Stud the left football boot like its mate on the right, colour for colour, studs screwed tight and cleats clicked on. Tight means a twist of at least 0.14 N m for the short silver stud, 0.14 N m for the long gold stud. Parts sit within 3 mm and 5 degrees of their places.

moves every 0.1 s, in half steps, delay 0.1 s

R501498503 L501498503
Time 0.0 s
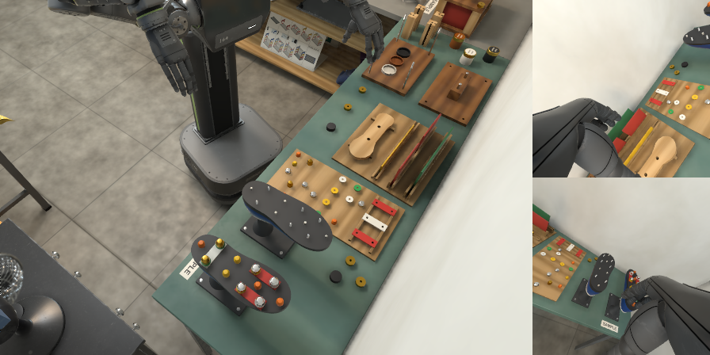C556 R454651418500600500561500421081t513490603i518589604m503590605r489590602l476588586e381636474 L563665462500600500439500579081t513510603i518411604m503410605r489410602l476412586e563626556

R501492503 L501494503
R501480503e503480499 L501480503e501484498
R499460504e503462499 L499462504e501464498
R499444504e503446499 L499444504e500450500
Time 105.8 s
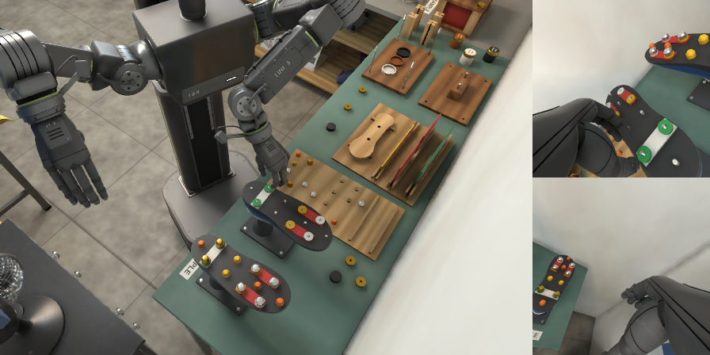C556 R429635339500600500553500415081t513490603i518589604m503590605r489590602l476588586e362620402 L505695379500600500431500572028t513481605i520440605m505440605r492467556l482468550e540618442

hold
hold
hold
hold
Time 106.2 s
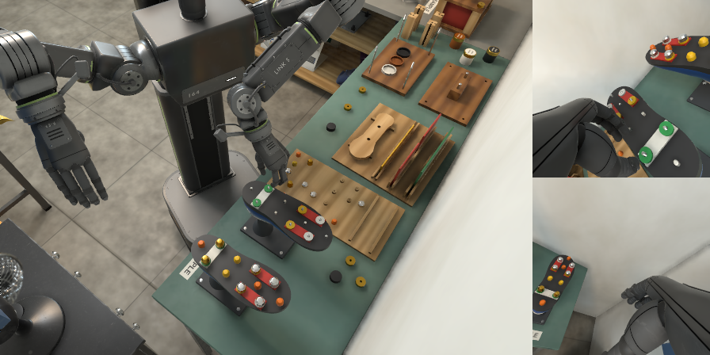C556 R429635339500600500553500415081t513490603i518589604m503590605r489590602l476588586e362620402 L505695379500600500431500572028t513481605i520440605m505440605r492467555l482468550e539617443

Lt500501500i500498500m500501500
Lt500507501i499491502m499508495
Lt499517501i496481501m499520480
Lt500524499i494476498m500520468
Lt500522498i494481497m501512469
Lm501504481
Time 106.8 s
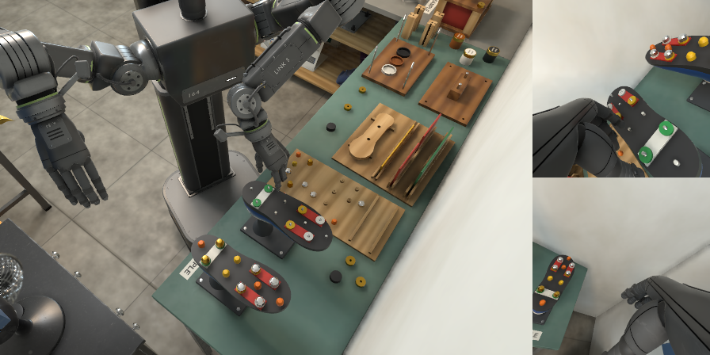C556 R429635339500600500553500415081t513490603i518589604m503590605r489590602l476588586e362620402 L505695379500600500431500572044t512497606i516422606m504460585r492467555l482468550e539617443

Lm500502492
Lm500501495
Lm500500496
hold
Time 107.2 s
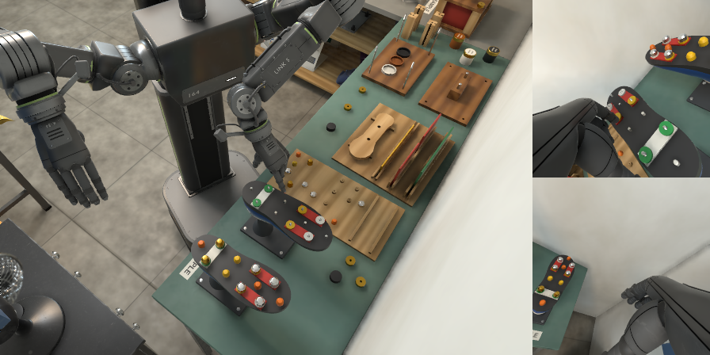C556 R429635339500600500553500415081t513490603i518589604m503590605r489590602l476588586e362620402 L505695379500600500431500572060t512510603i513411604m505464565r492467556l482468550e539617443

L512498505500504500500t500491501i500505501
L532498512500510500500t500485501i500510501
L561496521498520501500t500486501i500514501
L593496531498530501500t500488500i500513500
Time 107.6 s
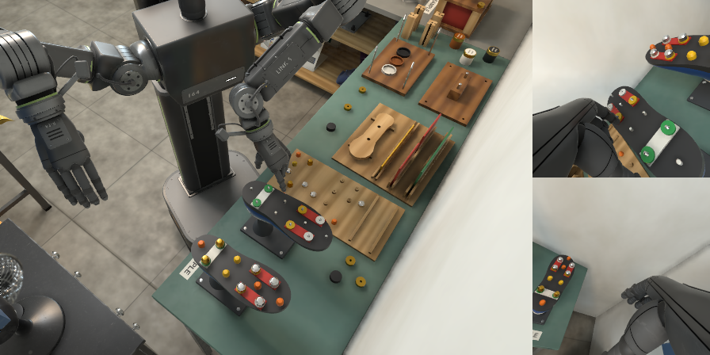C556 R429635339500600500553500415081t513490603i518589604m503590605r489590602l476588586e362620402 L507695379500600500432500573049t513502605i513417605m505464563r492467556l482468550e541617444

L612500541500538500500t500488500i500513500e601516595
L617510549500542500500t500487500i500512500e604526608
L598528555500546500500t500498500i500503500
L564548558500546500500t500498500i500502500m500500498r500499498l500499499e586560584
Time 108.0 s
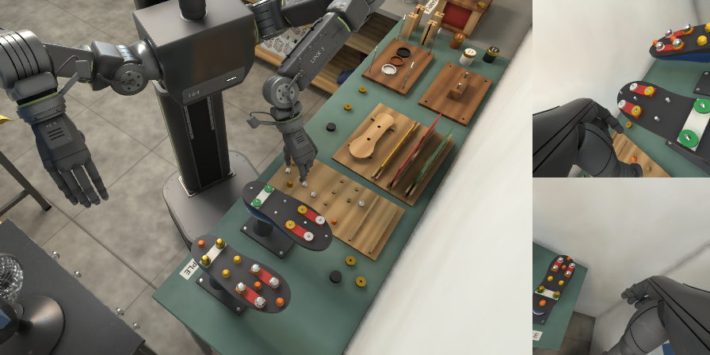C556 R429635339500600500553500415081t513490603i518589604m503590605r489590602l476588586e362620402 L523695385500600500448500585025t512486605i513434605m505464562r492467556l482468550e556620458

L527570559500548500500i500504500m500499500r500499500l500500501e575580562
L497590561500546500500t500497500m500500501l500500501e568598542
L478604564500546500500i500502500m500500501e555598529
L468612567500546500500t500495499i500503499m500500499r500500499l500500499e547606523
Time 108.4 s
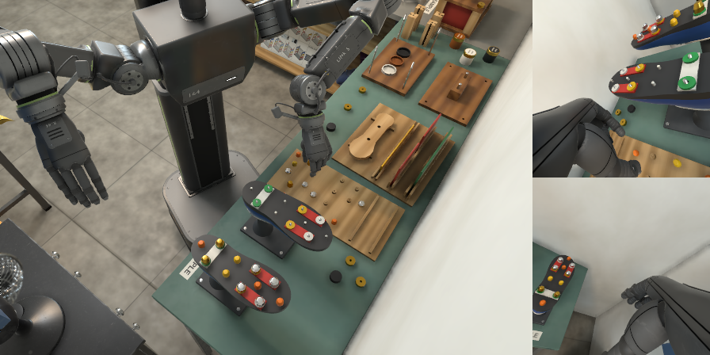C556 R429635339500600500553500415081t513490603i518589604m503590605r489590602l476588586e362620402 L531705394500600500473500596021t513484605i513438605m505463562r492466555l482467550e570631470

L469604562500546500500t500499500i500501500m500500499r499500500l500500499e538598523
L474582549500544500500t500497500i500503500m500500499r500500499e529582525
L480564538498536501500t500501500i500500501m500500501r500500501l500500501e521566524
L484556530498526501500t500501500e513562518
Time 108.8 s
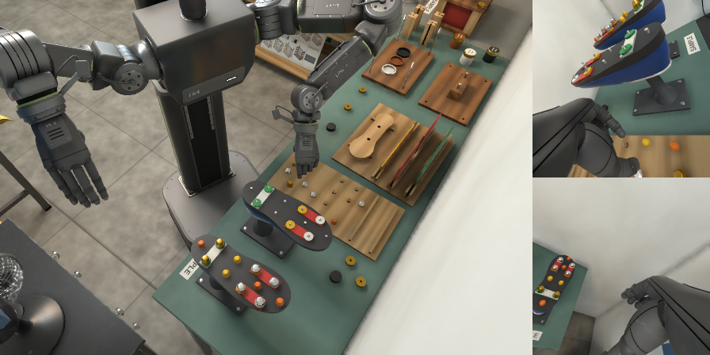C556 R429635339500600500553500415081t513490603i518589604m503590605r489590602l476588586e362620402 L526722404500600500499500600017t513481605i513440605m505463561r492466555l482467549e577647474

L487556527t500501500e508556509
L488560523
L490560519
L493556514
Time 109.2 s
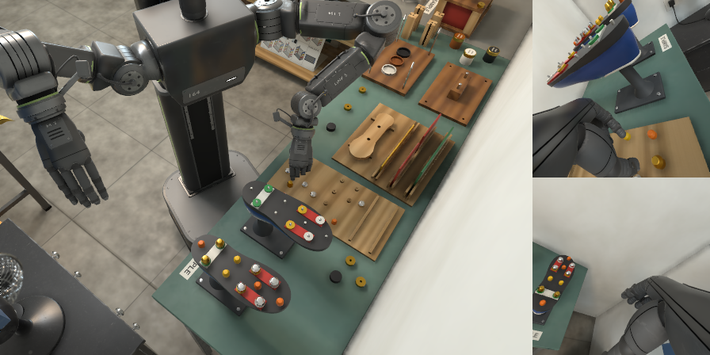C556 R429635339500600500553500415081t513490603i518589604m503590605r489590602l476588586e362620402 L524732408500600499510501599018t513482605i513440606m505463562r492466556l482467550e579657476

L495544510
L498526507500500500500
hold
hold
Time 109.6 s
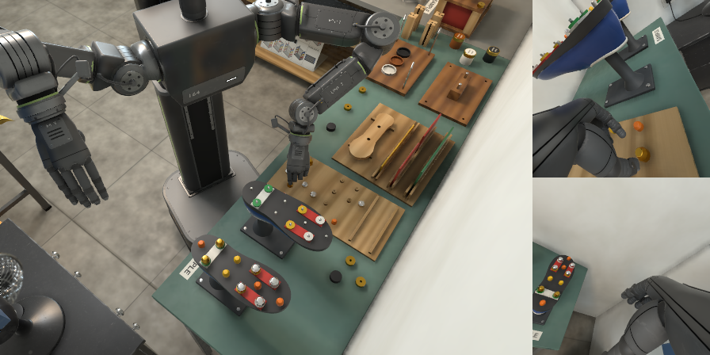C556 R429635339500600500553500415081t513490603i518589604m503590605r489590602l476588586e362620402 L523740410500600500510500599018t513482605i513440606m505463562r492466556l482467550e579663475

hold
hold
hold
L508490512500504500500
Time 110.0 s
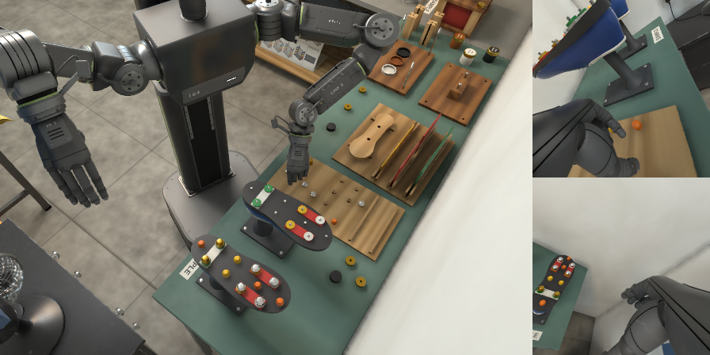C556 R429635339500600500553500415081t513490603i518589604m503590605r489590602l476588586e362620402 L523741410500600500510500599018t513482605i513440606m505463562r492466556l482467550e579664475

L514482522500510500500e510496545
L518482530500522500500e509498559
L518488530500534500500e508498562
L519494528500542500500e506498559
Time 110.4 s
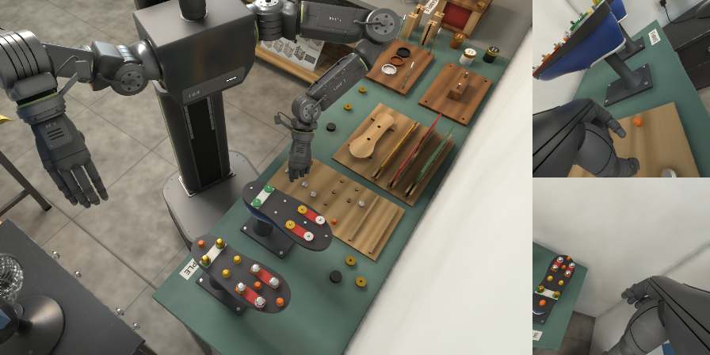C556 R429635339500600500553500415081t513490603i518589604m503590605r489590602l476588586e362620402 L524739413500600500515500599018t513482605i513440606m505463562r492466556l482467550e580663481

L519498528500546500500e503500556
L518498527500544500500e501500547
L517502525500540500500e500498537
L517508525500528500500e502506536
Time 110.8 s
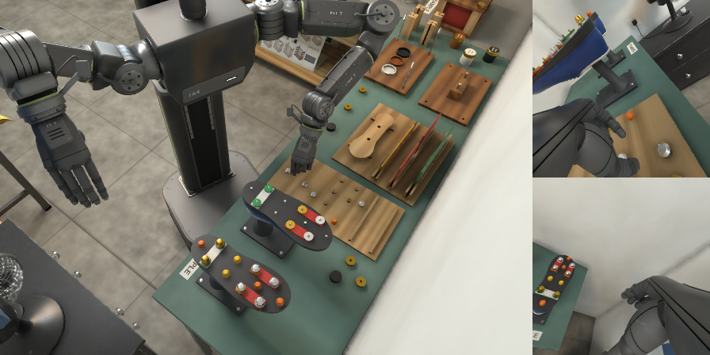C556 R429635339500600500553500415081t513490603i518589604m503590605r489590602l476588586e362620402 L527738417500600500539500592018t513482605i513440606m505463562r492466556l482467550e581663490

L515516527e498514534
L513516521e499516527
hold
hold
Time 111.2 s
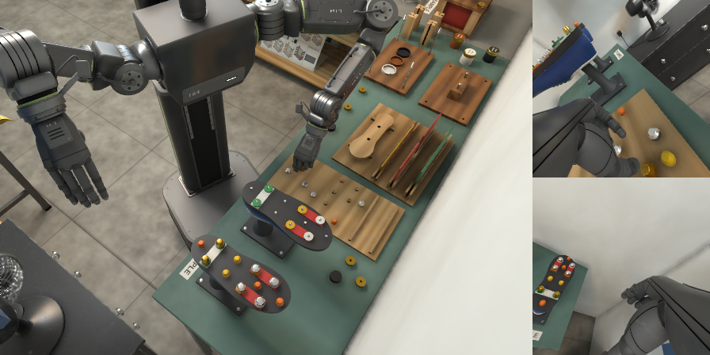C556 R429635339500600500553500415081t513490603i518589604m503590605r489590602l476588586e362620402 L530740421500600500550500587018t513482605i513440606m505463562r492466556l482467550e581665496

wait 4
L498498501
hold
hold
L498492501498508501500
L501486504498516501500e498498507
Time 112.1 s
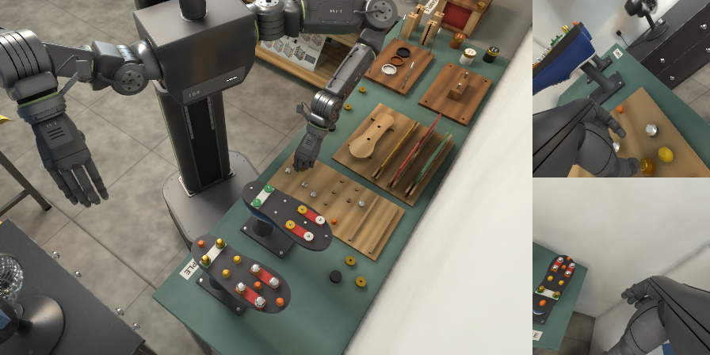C556 R429635339500600500553500415081t513490603i518589604m503590605r489590602l476588586e362620402 L531741421500600500550500587018t513482605i513440606m505463562r492466556l482467550e581665497

L502484506500528500500e501496507
L502488509500538500500e501498502
L502492509500546500500e500502497
L502494506498548501500
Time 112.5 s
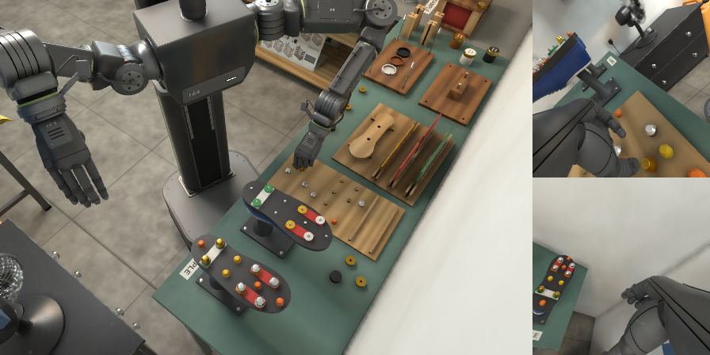C556 R429635339500600500553500415081t513490603i518589604m503590605r489590602l476588586e362620402 L531739422500600500561500579018t513482605i513440606m505463562r492466556l482467550e581665498

L502496506498550501500
L502496506498550501500
L502498506500550500500
L502498506500550500500
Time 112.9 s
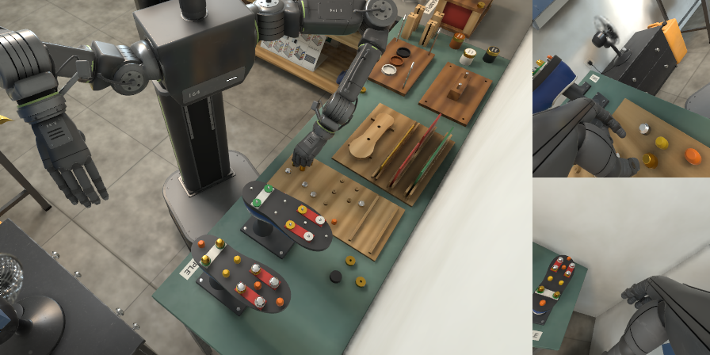C556 R429635339500600500553500415081t513490603i518589604m503590605r489590602l476588586e362620402 L532738423500600500581500559018t513482605i513440606m505463562r492466556l482467550e581665496

L502500506500552500500
L502500506500550500500
L501500504500548500500
L501502504500546500500e500498466
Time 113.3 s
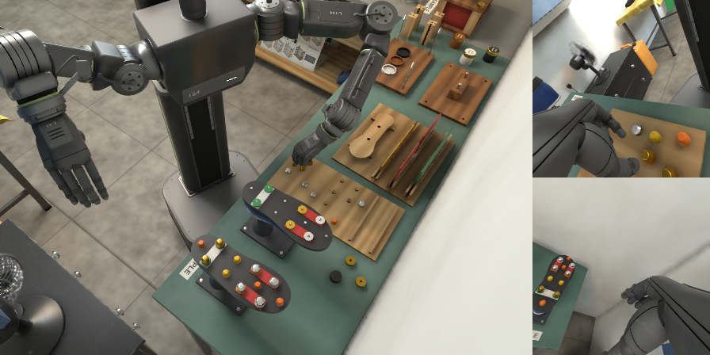C556 R429635339500600500553500415081t513490603i518589604m503590605r489590602l476588586e362620402 L532738424500600500594500533018t513482605i513440606m505463562r492466556l482467550e581667492

L501510507500534500500
L504518510500522500500
hold
L502508506
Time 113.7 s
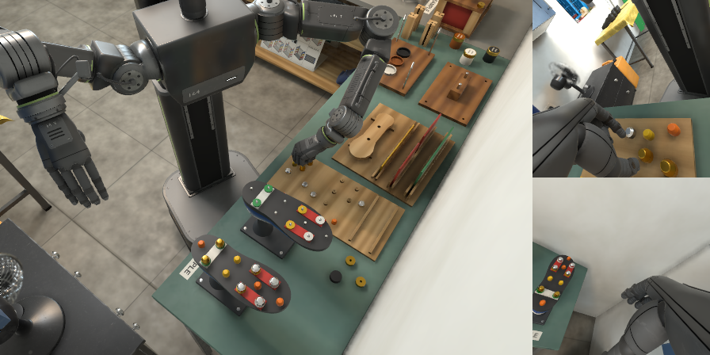C556 R429635339500600500553500415081t513490603i518589604m503590605r489590602l476588586e362620402 L532739424500600500599500513018t513482605i513440606m505463562r492466556l482467550e581667488

hold
hold
hold
L498516501
L498530501
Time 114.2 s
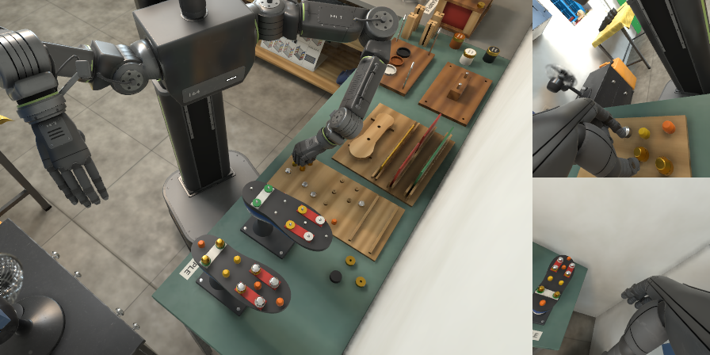C556 R429635339500600500553500415081t513490603i518589604m503590605r489590602l476588586e362620402 L533741425500600500599500511018t513482605i513440606m505463562r492466556l482467550e581667488

L498536501
L501532502
L500528503
L500524503
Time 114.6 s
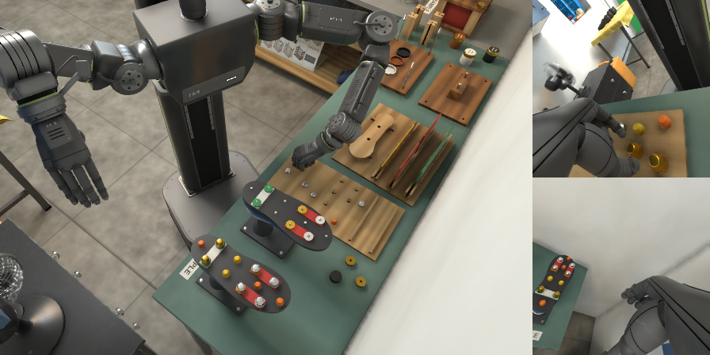C556 R429635339500600500553500415081t513490603i518589604m503590605r489590602l476588586e362620402 L533746425500600500599500511018t513482605i513440606m505463562r492466556l482467550e580670486

L498516501
hold
hold
Lt500497500i499504500
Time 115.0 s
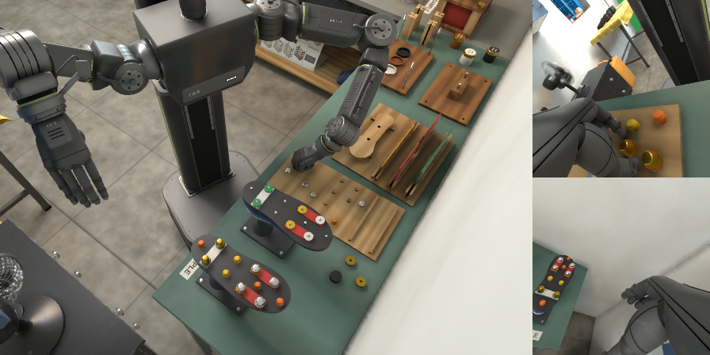C556 R429635339500600500553500415081t513490603i518589604m503590605r489590602l476588586e362620402 L533749425500600500599500511018t513482605i513440606m505463562r492466556l482467550e580671485

L500500503t500495500i500507500
Lt500495500i500507500
Lt500495500i501508499
Lt500496500i501508499
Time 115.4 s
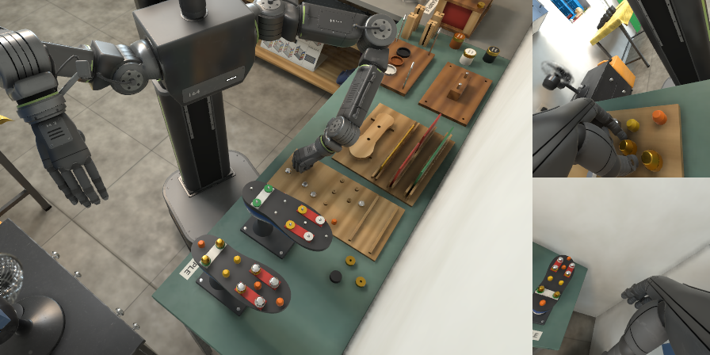C556 R429635339500600500553500415081t513490603i518589604m503590605r489590602l476588586e362620402 L533749425500600500599500511011t513478605i513445606m505463562r492466556l482467550e580672486

Lt500496500i500505500
Lt500496499i500505499m500500499r500500499l500500499
Lt501494498i501507498m500500497r500500497l500500498
Ll501500498
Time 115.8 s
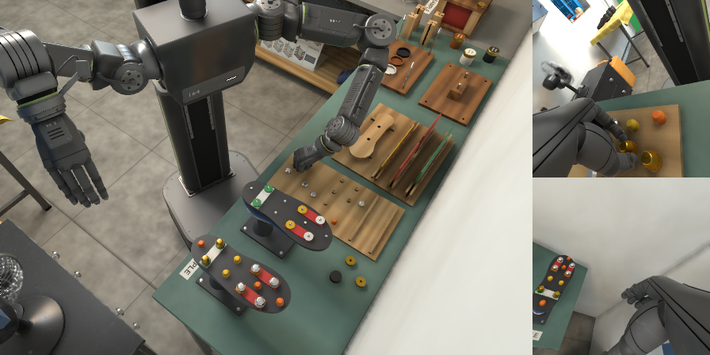C556 R429635339500600500553500415081t513490603i518589604m503590605r489590602l476588586e362620402 L533749425500600500599500511007t513476605i513449606m505463562r492466556l482467550e580671486

Lt500491498i501509498m500500497r500500498l501500498
Lm500500497r500500498l501500498
hold
Lm500500498r500500498l500500498
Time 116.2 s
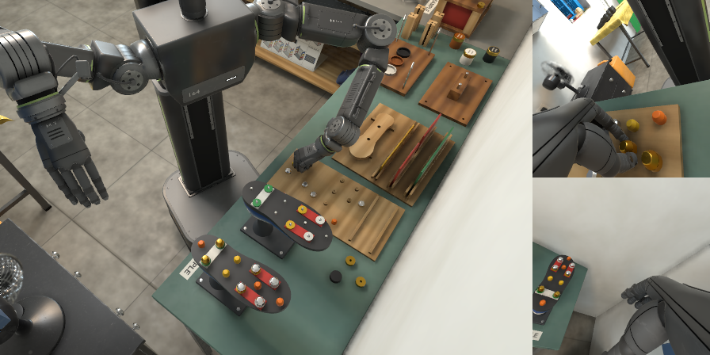C556 R429635339500600500553500415081t513490603i518589604m503590605r489590602l476588586e362620402 L533749425500600500599500511007t513476605i513450606m505463558r492466552l483467548e580672486

hold
hold
L499478498
L499452496499496498500t501492498m500500499r499499499l500499499
L494418484499492498500e504460507
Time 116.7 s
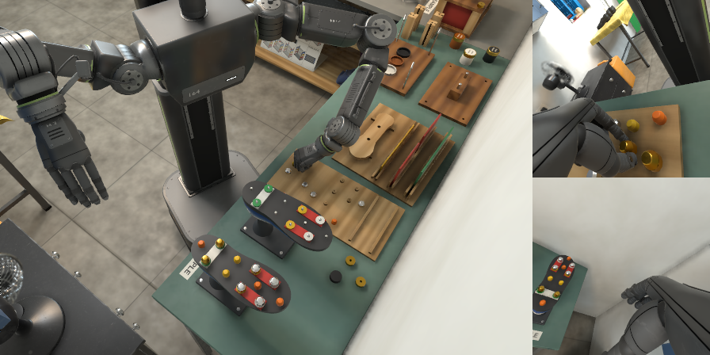C556 R429635339500600500553500415081t513490603i518589604m503590605r489590602l476588586e362620402 L533748425500600500599500511007t512476605i513450606m505463557r492466551l482467546e580671486

L491400474500486500500
L489412472500476500500
L490438477501466502500
L494462484500458500500
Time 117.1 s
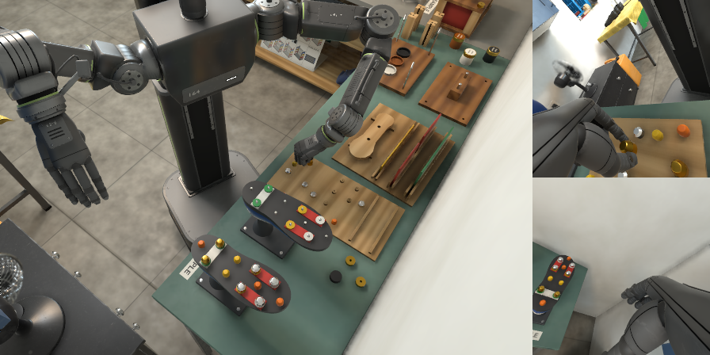C556 R429635339500600500553500415081t513490603i518589604m503590605r489590602l476588586e362620402 L531734421500600500598500518007t513476605i513450606m505463556r491465550l482466545e581665487

L495474488500452500500
L495478488500452500500
L494476487498450501500
L491468481498452501500e498478507
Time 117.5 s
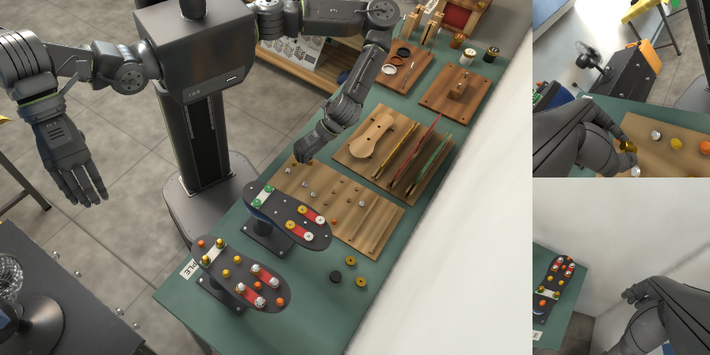C556 R429635339500600500553500415081t513490603i518589604m503590605r489590602l476588586e362620402 L531729418501600500590499543007t513476605i513450606m505463556r491465550l482466545e581662490

L490460477498452501500e497470500
L489456472500452500500
L489454469500450500500
L488454471500450500500
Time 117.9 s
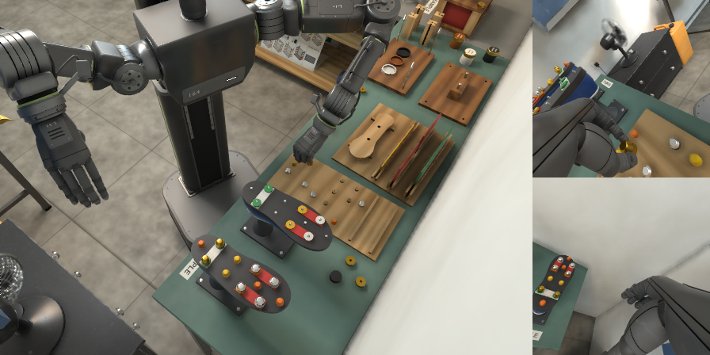C556 R429635339500600500553500415081t513490603i518589604m503590605r489590602l476588586e362620402 L529723415500600500575500566007t513476605i513450606m505463556r491465550l482466545e581658491

L488452471498450501500
L488452471498450501500
L489454469498450501500
L489454469500450500500
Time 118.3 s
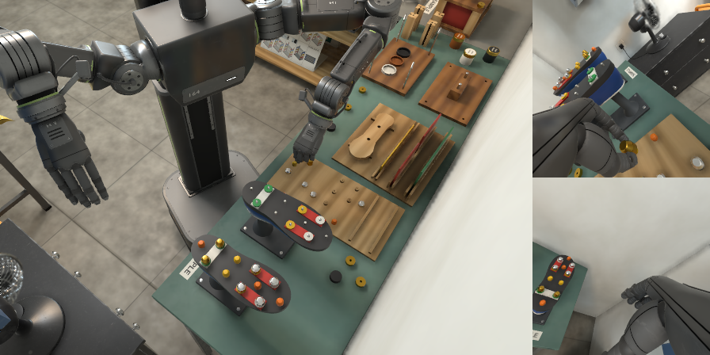C556 R429635339500600500553500415081t513490603i518589604m503590605r489590602l476588586e362620402 L528715409500600500554500584007t513476605i513450606m505463556r491465550l482466545e580653489

L489454469500450500500
L488452471499452498500e487468458
L488454471497452500500e486462459
L491458474497450500500e485466458
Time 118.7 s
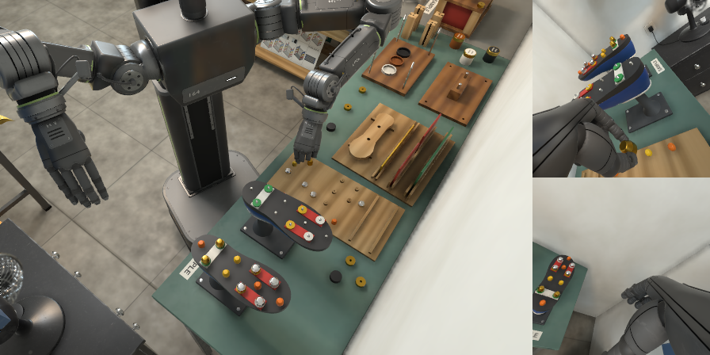C556 R429635339500600500553500415081t513490603i518589604m503590605r489590602l476588586e362620402 L526708404500600501528499596007t513476605i513450606m505463556r491465550l482466545e579649483

L490464477498450501500
L491470481500450500500
L491474481500452500500
L489472478500452500500
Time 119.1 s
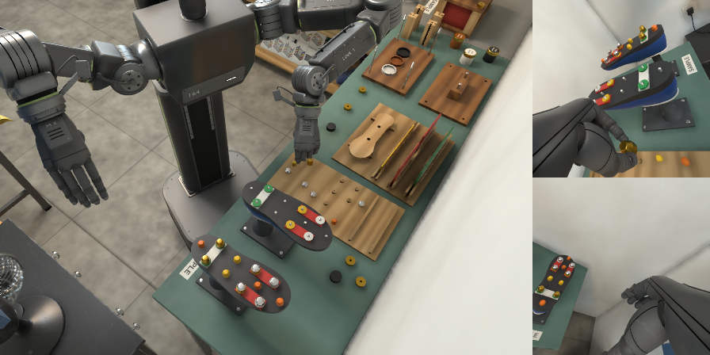C556 R429635339500600500553500415081t513490603i518589604m503590605r489590602l476588586e362620402 L524702400500600500500500600007t513476605i513450606m505463556r491465550l482466545e576644477

L486470472500450500500
L477468462500450500500e456454427
L469470452500452500500e438436419
L464478446499452498500e421422415
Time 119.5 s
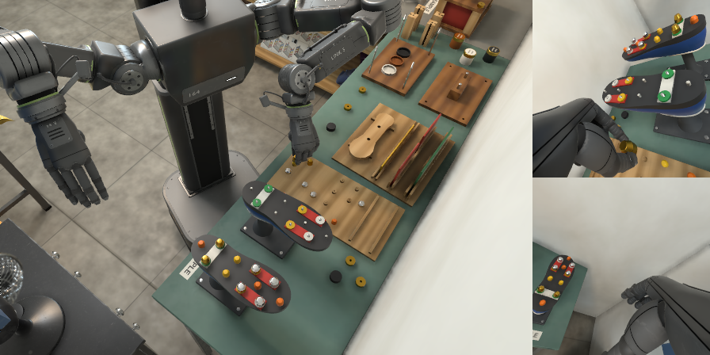C556 R429635339500600500553500415081t513490603i518589604m503590605r489590602l476588586e362620402 L522697395500600501472499596007t513476605i513450606m505463556r491465550l482466545e572638467

L463486448499452498500e408420418
L462494451499450498500e399426423
L464498455499450498500e393434431
L465500459499450498500t500492498i502509497e388440438
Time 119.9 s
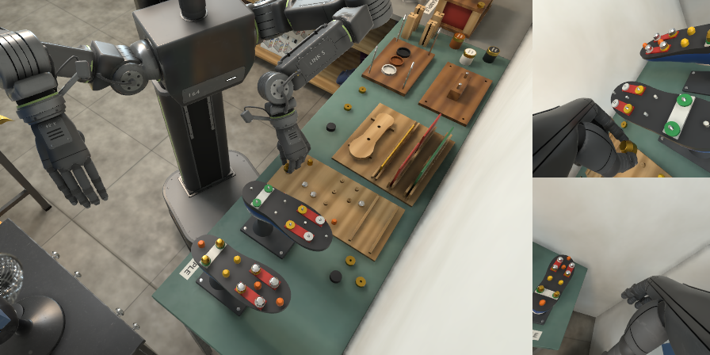C556 R429635339500600500553500415081t513490603i518589604m503590605r489590602l476588586e362620402 L516694386500600501446499584007t513476605i513450606m505463556r491465550l482466545e558626453

L464500462499452498500e394458441
L461502465497452500500e401474443
L460502466498452501500e402484448
L461502467498452501500e414502450
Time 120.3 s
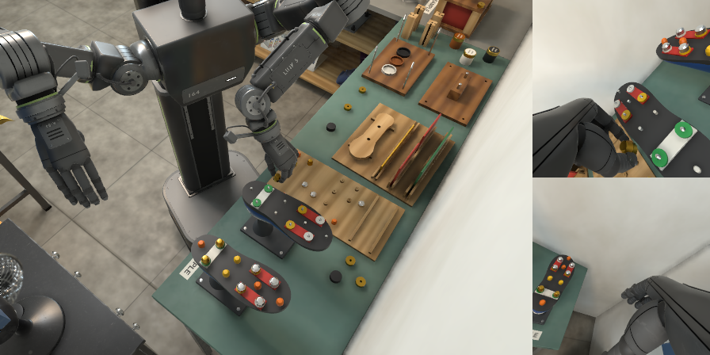C556 R429635339500600500553500415081t513490603i518589604m503590605r489590602l476588586e362620402 L510695378500600501425500566007t513476605i514450606m505463556r491465550l482466545e540618443

L464502470500452500500e434522448
L469502477499452498500e441526453
L473504481499454498500e433516463
L476506481499462498500e430508471
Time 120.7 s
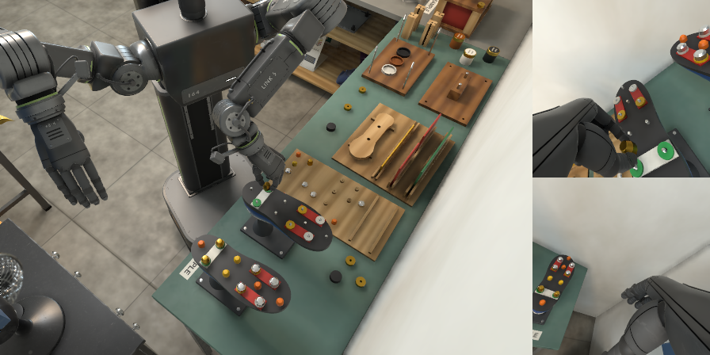C556 R429635339500600500553500415081t513490603i518589604m503590605r489590602l476588586e362620402 L503695373500600500409500542007t512476605i514450606m505463556r491465550l482466545e528619435

L474510483500472500500e437510476
L477522483498484501500e452518475
L480530486498492501500e471526475
L488526492
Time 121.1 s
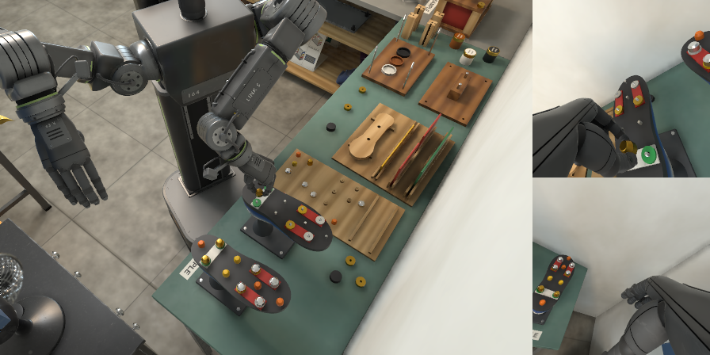C556 R429635339500600500553500415081t513490603i518589604m503590605r489590602l476588586e362620402 L499697369500600500403500525007t512476605i514450606m505463556r491465550l482466545e517621430

hold
hold
hold
hold
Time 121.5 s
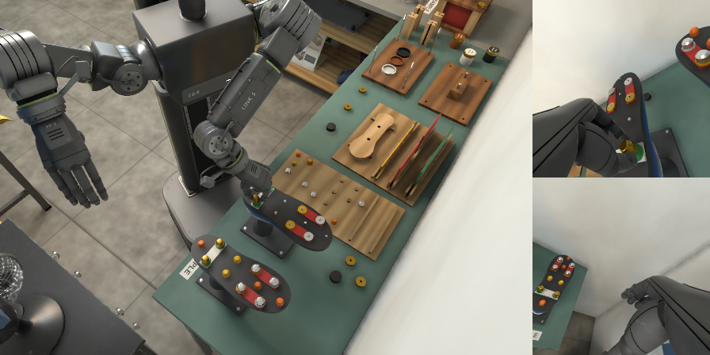C556 R429635339500600500553500415081t513490603i518589604m503590605r489590602l476588586e362620402 L498701368500600500403500523007t512476605i514450606m505463556r491465550l482466545e516623428

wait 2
L503498503
hold
Lt502492498
hold
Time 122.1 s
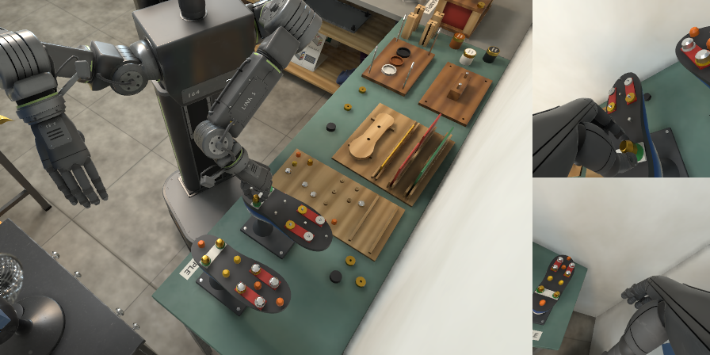C556 R429635339500600500553500415081t513490603i518589604m503590605r489590602l476588586e362620402 L498701368500600500403500523007t513476605i514450606m505463556r491465550l482466545e516623428

hold
L502502506
L504506507
L502508506
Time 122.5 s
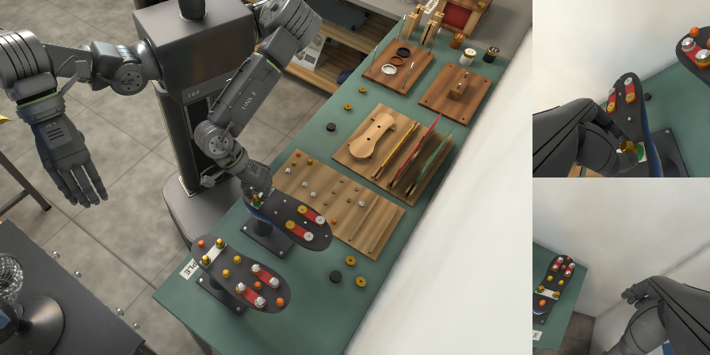C556 R429635339500600500553500415081t513490603i518589604m503590605r489590602l476588586e362620402 L498701368500600500403500523007t514476605i514450606m505463556r491465550l482466545e516623428

L503510503
L503510503
L503508503
L500506503
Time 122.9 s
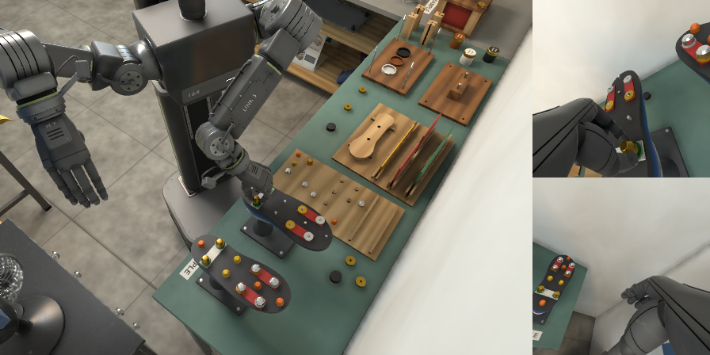C556 R429635339500600500553500415081t513490603i518589604m503590605r489590602l476588586e362620402 L498703368500600500403500523007t514476605i514450606m505463556r491465550l482466545e516624428

L500502503
hold
hold
L500500503502546499500t500487497i501512496e555516505
L500500500500592500500t501482495i502516493m500500499r500499499l500499499e608530515
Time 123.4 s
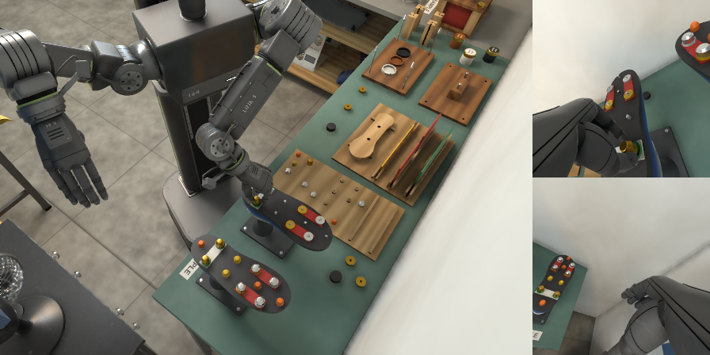C556 R429635339500600500553500415081t513490603i518589604m503590605r489590602l476588586e362620402 L498703368500600500403500523007t514476605i514450606m505463556r491465550l482466545e516624428

L500500500500626500500i503517493m500499498r500499498
L500500500498640501500l500499499
L498500501498644501500t500483495m500500498r500499498l500500499
L496500501498646501500
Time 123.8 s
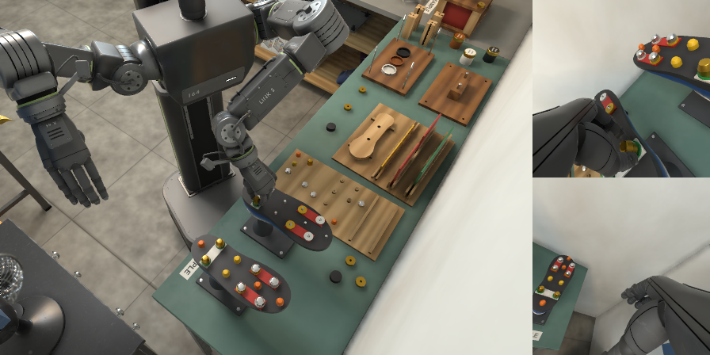C556 R429635339500600500553500415081t513490603i518589604m503590605r489590602l476588586e362620402 L498703368500600501433500574006t514476605i516451606m505462554r491464548l482465544e534627432

L496500501498644501500e597532551
L497500503498642501500t504483495
L498498504498638501500
L497498503497632503500e564592516
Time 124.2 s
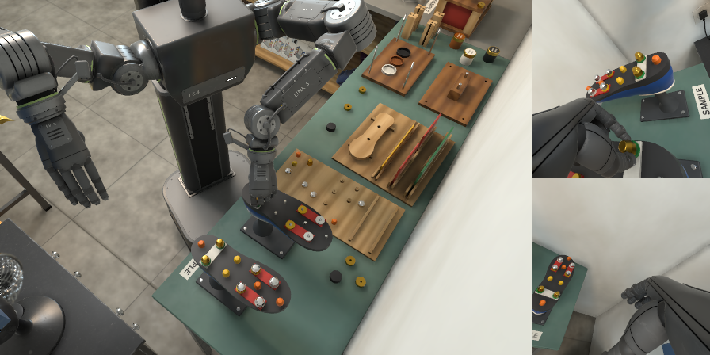C556 R429635339500600500553500415081t513490603i518589604m503590605r489590602l476588586e362620402 L498704368501600502508498600006t511475605i517451606m505463553r491464547l481465543e550632440

L497498503497632503500
L498500504498636504500
L498498504498614507500t505484495
L498498504498574507500
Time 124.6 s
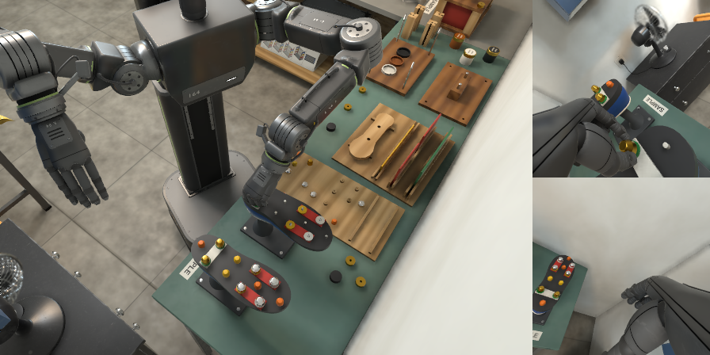C556 R429635339500600500553500415081t513490603i518589604m503590605r489590602l476588586e362620402 L497703368503600501574497567006t513475605i517450606m505463553r491464547l481465543e558648441

L500498506498506504500t501492498i499508497
L501500507498438501500t498500500i500499500
L502500506500394500500t498500500
L502500506498378501500t500501500i501499500
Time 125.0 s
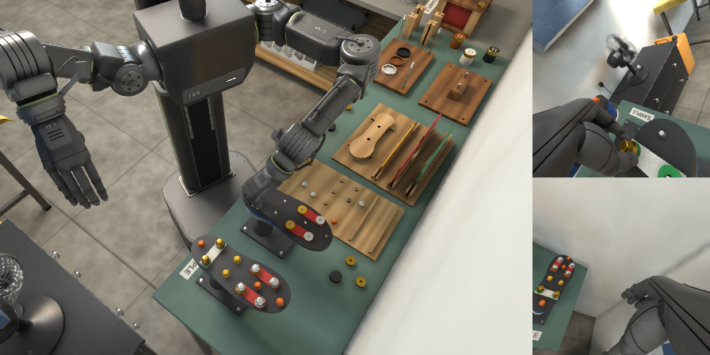C556 R429635339500600500553500415081t513490603i518589604m503590605r489590602l476588586e362620402 L497704368501600500584499554007t513476605i516450606m505463553r491464547l481465543e559653440

L502500506498372501500t501502500i501499500e469410503
L501500504498366501500t501504500i500498500
L501498502497360503500t500504499i499494499m500501504r500500502l500501503
L502496499496356501500t500502499i497494498m500501506r500500503
